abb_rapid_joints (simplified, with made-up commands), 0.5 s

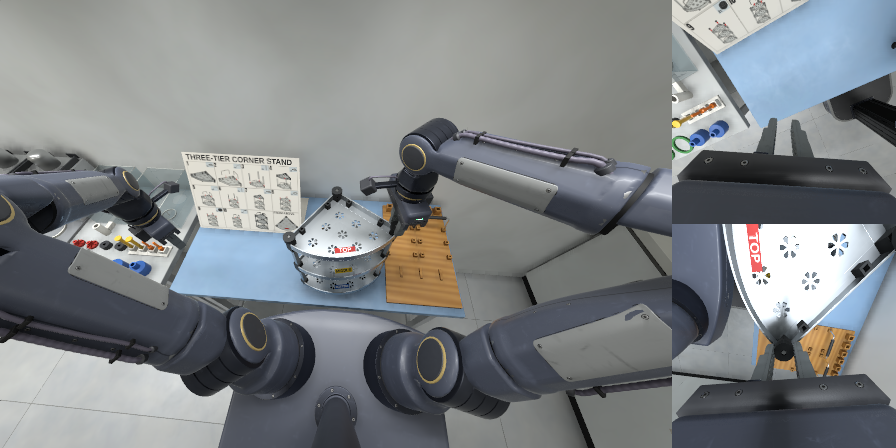R joints 11 12 45 110 -26 75 -60, 343 -115 337, 0 -1 -100, 97 25 0, 26. L joints 30 8 -12 107 -17 53 -64, 309 476 231, 0 0 -100, -50 -86 0, 20. Torso joints 523. Base. Camera 42 7 784, 55 4 -83, 8 -100 0
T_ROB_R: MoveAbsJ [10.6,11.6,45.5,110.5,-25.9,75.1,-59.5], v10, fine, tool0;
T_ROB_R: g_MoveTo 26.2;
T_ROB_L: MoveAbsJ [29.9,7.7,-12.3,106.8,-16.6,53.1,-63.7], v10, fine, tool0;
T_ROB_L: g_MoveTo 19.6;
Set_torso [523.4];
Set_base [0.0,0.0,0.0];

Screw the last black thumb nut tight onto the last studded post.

T_ROB_R: MoveAbsJ [19.8,14.2,56.8,110.7,-28.9,76.4,-121.6], v100, fine, tool0;
T_ROB_R: g_MoveTo 20.3;
T_ROB_L: MoveAbsJ [29.9,7.8,-12.3,106.9,-16.6,52.8,-63.6], v10, fine, tool0;
Set_torso [524.6];
Set_base [0.0,-0.1,0.0];
